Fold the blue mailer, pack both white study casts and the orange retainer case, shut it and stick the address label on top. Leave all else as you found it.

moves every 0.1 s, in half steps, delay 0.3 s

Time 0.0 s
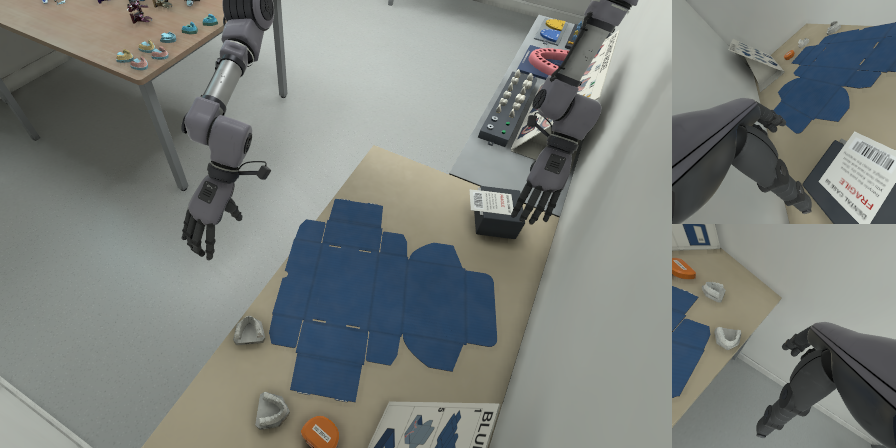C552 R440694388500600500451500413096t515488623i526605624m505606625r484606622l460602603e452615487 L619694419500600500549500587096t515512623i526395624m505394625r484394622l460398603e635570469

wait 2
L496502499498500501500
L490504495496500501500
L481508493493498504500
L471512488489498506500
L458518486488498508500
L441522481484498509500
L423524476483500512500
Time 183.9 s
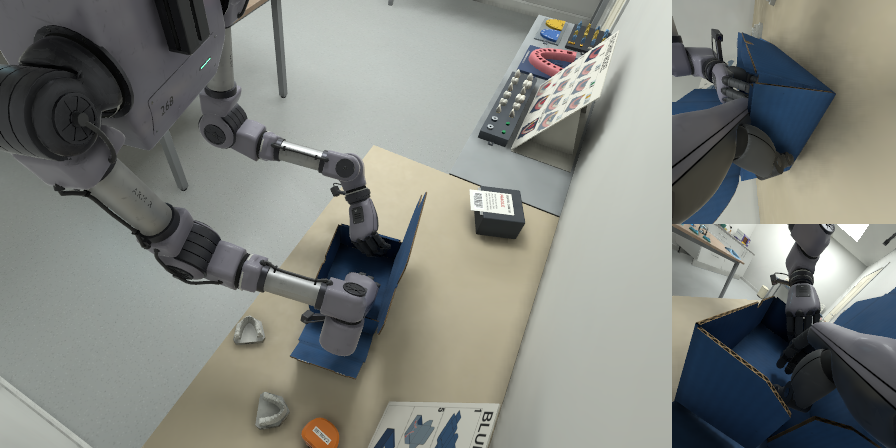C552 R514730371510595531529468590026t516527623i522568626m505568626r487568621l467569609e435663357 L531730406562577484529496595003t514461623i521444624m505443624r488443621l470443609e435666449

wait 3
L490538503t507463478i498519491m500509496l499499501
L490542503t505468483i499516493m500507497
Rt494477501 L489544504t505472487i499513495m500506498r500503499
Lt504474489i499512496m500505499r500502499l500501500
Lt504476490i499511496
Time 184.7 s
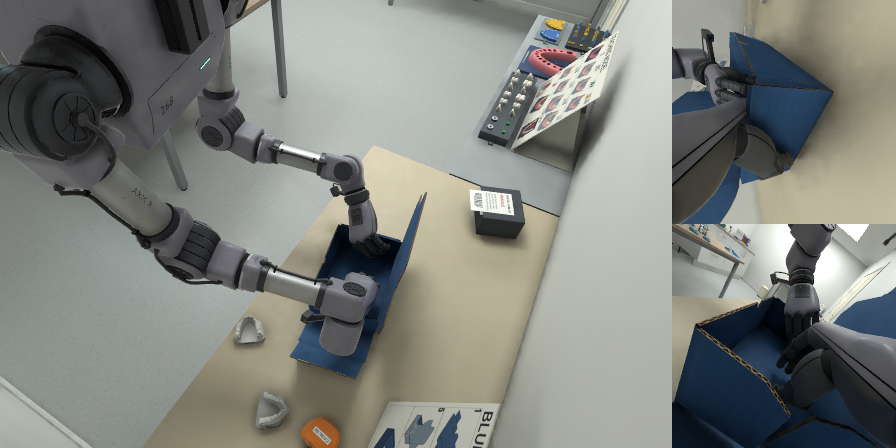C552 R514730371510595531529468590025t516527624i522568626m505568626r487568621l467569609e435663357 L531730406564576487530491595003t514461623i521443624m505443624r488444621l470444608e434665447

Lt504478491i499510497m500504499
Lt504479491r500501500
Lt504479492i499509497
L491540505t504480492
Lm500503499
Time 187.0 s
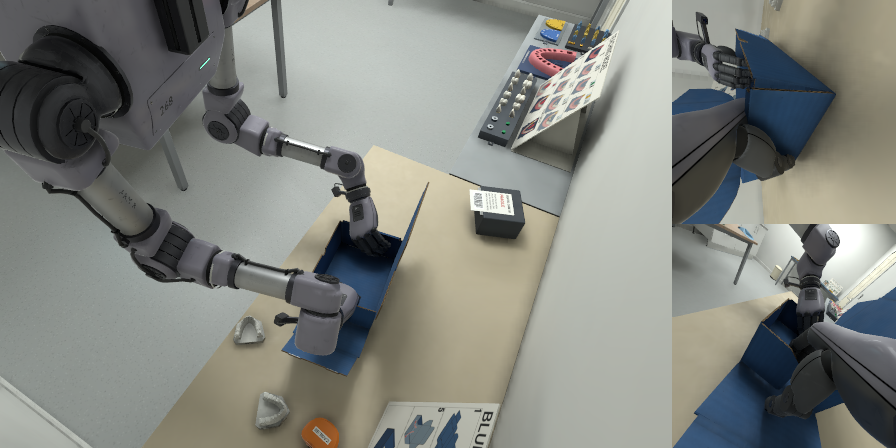C552 R501723357504599512531487594037t515513625i522565626m505565626r488566621l468567609e423665359 L531730406562575477531503595006t515464624i521443625m505443625r488443621l470444609e437666454

R501504502 Lt500488496
Rt500503500
Rt499503500
Rt499503500
hold
hold
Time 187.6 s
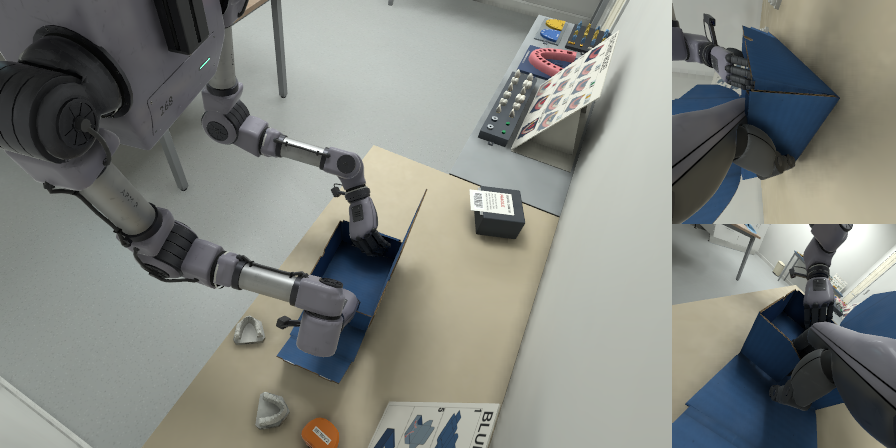C552 R501728357503599510531490594023t516527625i522565626m505564626r488565621l468566609e424665359 L531730406562575478531503595006t514464624i521444624m505443625r488443622l470443609e436666453

R498504501
hold
hold
R499502503 Li500501500
hold
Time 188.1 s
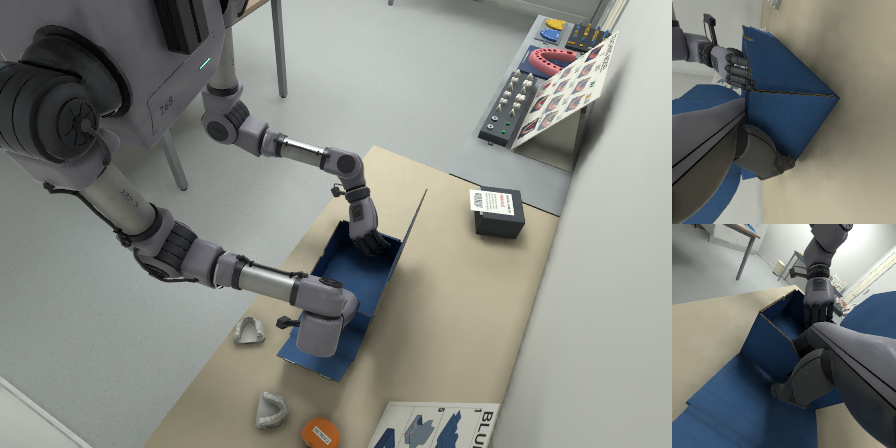C552 R501728357503599510531490594020t515530625i522565626m505564626r488565621l468566609e424665359 L531730406562575478531503595006t514464624i521444624m505443625r488443622l470443609e436666453

Rt500502499i500498499m500499499r500497500l500498500
Rt501507498i500496499m500497499l501497500
Rt502517495i499491498m500495498r500495500l501495500 Lt500488496
Rt504529488i499485495m500491497
Rt505536479i498480491m500489495 Ll501501500
Rt503525486i499483493m500492497r500497500l501497500 Ll501501500
Ri498479491m500495498r500496500l501496500 Ll501501500
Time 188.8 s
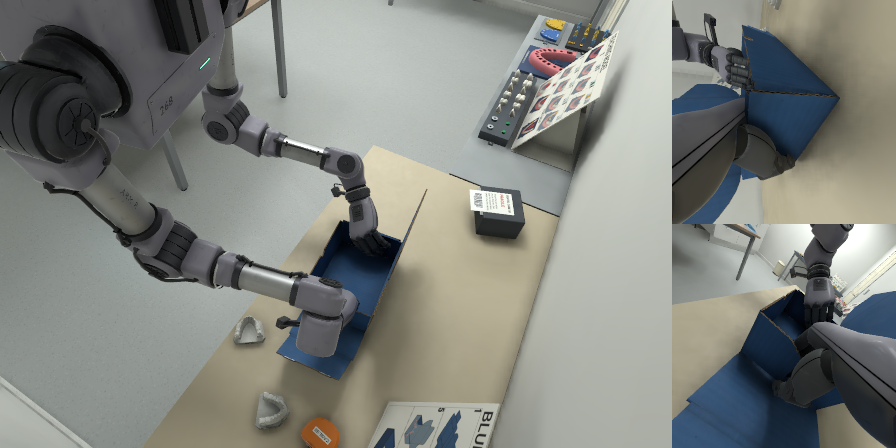C552 R501728357503599510531490594009t515537623i522561625m505562625r488562621l469563609e424665359 L531730406562575478531503595006t514464624i521444624m505443625r488443622l470443609e436666453

Rt504522487i498477490m500496499 Ll501502500
R498500501500500500500t504524486i498475489m500494498r500496500l501497500
Rt504525485l501498500 Ll501502499
Ri498474488m500494498r500497500l501498500 Lm500502499l501502499
Rt505526485l501498500 Lt499488496l501502499
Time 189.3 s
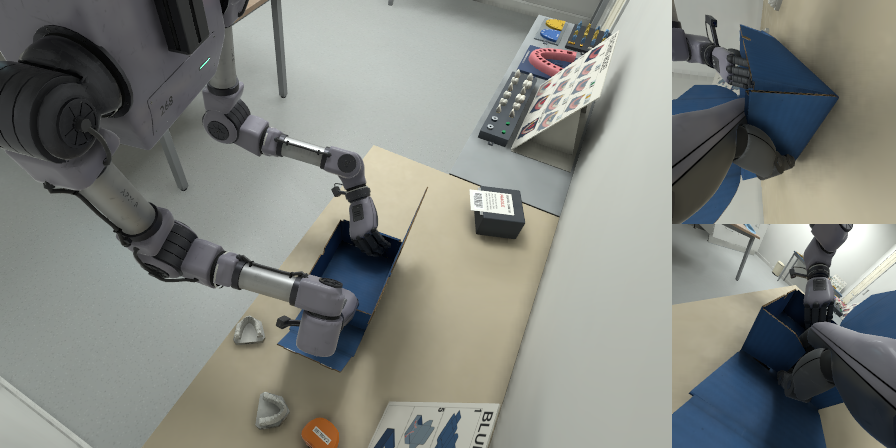C552 R501728357503599510532489594000t516548619i522560624m505553622r488557622l470558609e424665359 L531730406562575477531503595006t514464624i521443625m505442625r488442622l470443610e437666454

Ri498473488m500494498r500498500 Ll501501500
Ll501501500
Rt505527484i498472487m500494497r500498500l500498500 Ll501501500
L498508501l501502499
Rt505528483i498471486m500493497l500498500 Ll501502499
R499504498499498503500 Ll501502499
R501506497501498508500 Ll501501500
R503510497502498512500i498470485m500493496r500499500l500499500 Ll501501500
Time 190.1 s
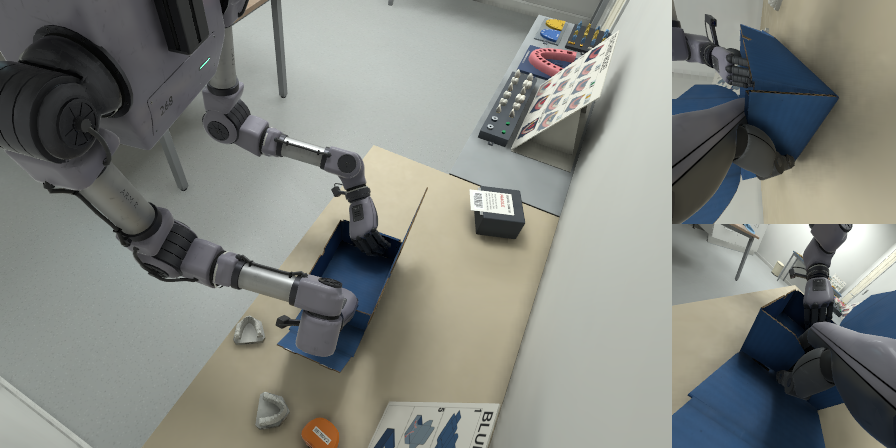C552 R501728357503599510532489594000t516549620i522560626m505551623r489552622l471553609e424665359 L531730406562575477531503595006t514464624i521443625m505442625r488442622l470443610e437666454

R503510497502498514500 Ll501501500
R504512499502498514500 Ll501502499
R504512499502498512500 Ll501502499
R504510499501498510500 Lt500488496l501502499
Ll501501500
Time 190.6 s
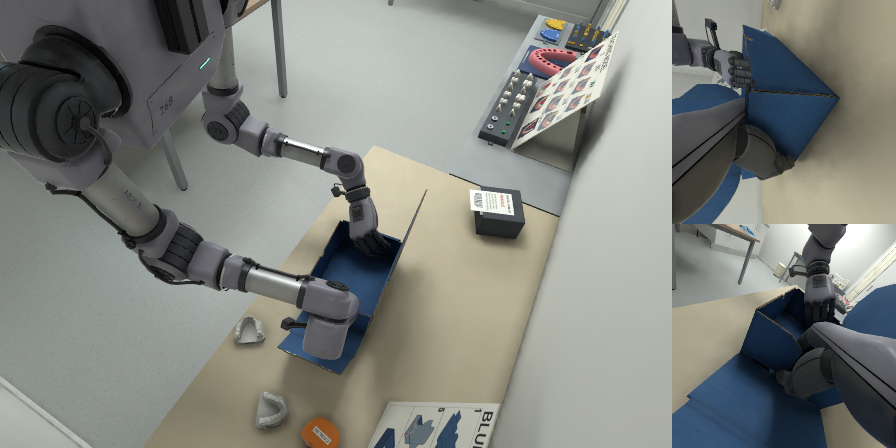C552 R501729357496599512532490594000t516549621i522560626m505549622r489551622l471552609e428665357 L531730406562575478531503595006t514464624i521443625m505443625r488442622l470443610e436666453

Ll501501500
Ll501501500
Rt504527483i497469484 Ll501502500
Rt502514493i499483494m500497499 Ll501502499
R499502503500500500500t500501500i500499500m500500501 Ll501502499
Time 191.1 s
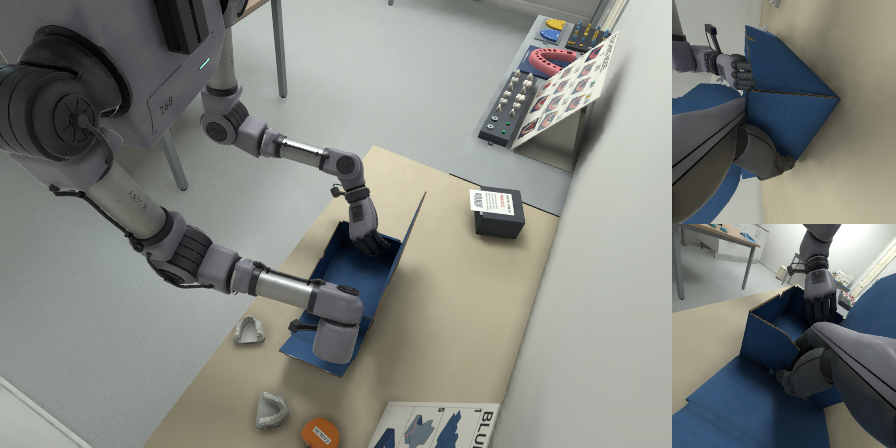C552 R502731357490599513532491594000t517548621i522560626m505549623r489550622l471552609e432664356 L531730406562575479530502595006t513465624i521444624m505443625r488443622l470443609e436666453

R499500503t500499500i500501500m500501500r500501500l500501500 Ll502502499
R501500504 Ll501501500
R502500506t500501499i500498499m500499499 Ll501501500
R502498506t499501500i500498500m500500499 Ll501501500
R492496509501502496500t499497500i500502500m500503500r500505501l499504500 Ll501502500
R479492513502508487500t499490501i500505499m500509501r499510501l498508500 Li500499500l502502499
R466490517503512482500t498487502m500510502r499516501l499506500 Li501500500l502502499
R462490519504512480500t499488503i500502499m500509502r499514500l499507500 Ll502502499
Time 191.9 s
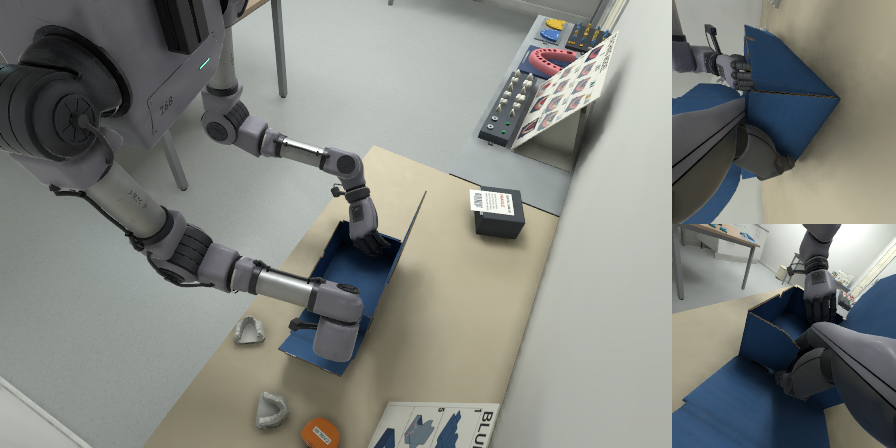C552 R502730357490599513532491594000t517547621i522563626m505550622r489551621l471553609e432664356 L531730406562575478530502595006t513465624i521444624m505443625r488443622l470443610e436666453

R469492514505510484500t499489503i500499500m500506502r500505500l499505500 Li500502500r500504498l502502499
R480496509t499490503i500498500m500505502r500499500 Ll502503499
R490498503503502497500t499492502i500497500m500504501r500496500 Lt501490497l502504499
Lr500504498l502503499
Li500502499l502503499
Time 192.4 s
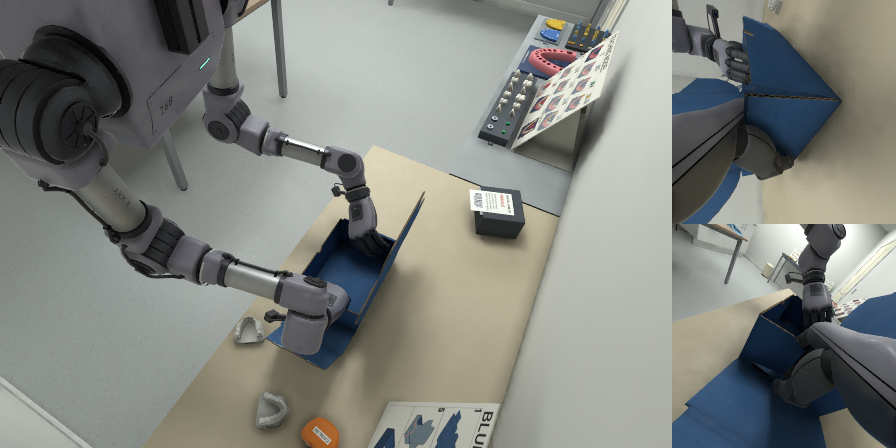C552 R496728361505599516539483591015t516534623i522567626m505562625r488566622l469563609e417665361 L530730406561575476533504594006t513463624i521442625m505441625r488440622l469440610e437666454

Rt500498501i500499500m500498500 Ll502502499
R500500500t500500501i500499500 Lr500502499l502502500
Rt500501500i500499500 Ll502501500
Ri500499500 Ll502502500
R499498498t500501499 Ll502503499
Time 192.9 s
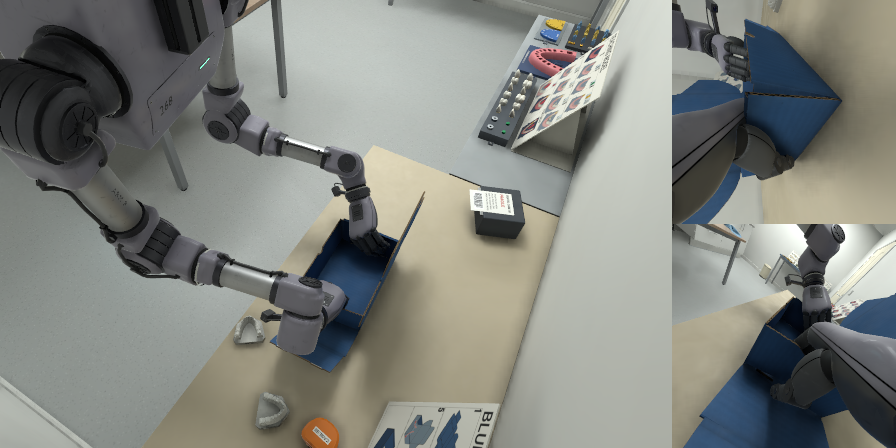C552 R495728361506598517539482590021t515528625i522564625m505564626r488563622l468564609e415666361 L531730406562575477532503595006t513464624i521443625m505442625r488441621l469441609e437666454

Rt500502499 Ll502503499
Ll502503499
Ll502502499
Ll502502500
Rt500501500i500498500m500497499r500498500l500499500 Ll502502500
R497500503504502499500t500503499m500498499l501497500 Ll502502500
